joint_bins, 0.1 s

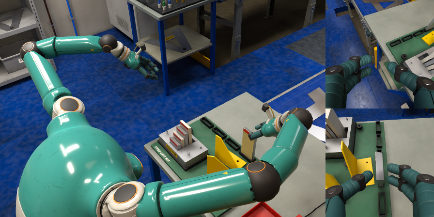R joints 114 62 -98 68 -29 66 -166, 605 -140 174, 1 67 -74, 100 0 1, 24, tips 0 -20 144, 12 20 146, -12 20 146. L joints 94 118 -65 128 -73 44 -82, 465 317 251, 62 -34 -71, -48 -88 -1, 25, tips 0 22 145, 12 -21 147, -12 -21 146. Torso joints 443. Base. Camera -90 -722 1038, 37 67 -64, 84 -54 -8

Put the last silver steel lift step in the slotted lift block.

127 126 128 129 127 125 129 18 128 135 125 128 123 126 128 123 126 128 128 128 128 128 128 128 53 128 128 128 128 128 128 128 128 128 128 128 128 128
